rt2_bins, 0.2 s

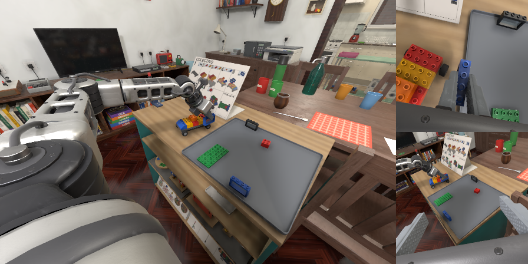R 340 -135 381, 51 77 -38, 85 -53 4, 110. L 538 441 99, 61 -5 -79, -6 -100 1, 14. Base. Head 46 36. Camera 101 63 429, 56 58 -59, 72 -70 0

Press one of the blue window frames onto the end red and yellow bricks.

0 128 128 128 128 128 128 0 135 149 135 127 128 104 255 128 128 128 128 128
